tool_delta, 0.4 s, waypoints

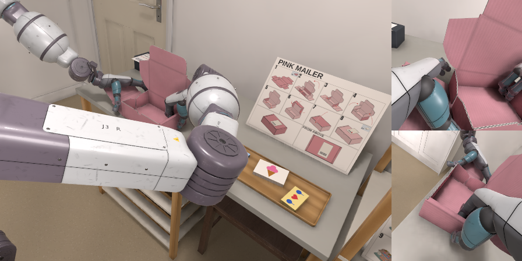R -22 614 850, 4 100 -1, -77 4 64, 5, tips 21 46 152, 29 71 153, 7 71 151. L -206 608 973, 62 64 -45, -59 1 -81, 119, tips 21 43 132, 30 -158 133, 6 -158 134. Base. Camera 641, 5 60 80, 100 -9 0

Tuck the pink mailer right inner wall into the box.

R499499502500500501495t500521492i500486494m500489494 L500500487500500500500t500500501i500500500m500500500 B500500500
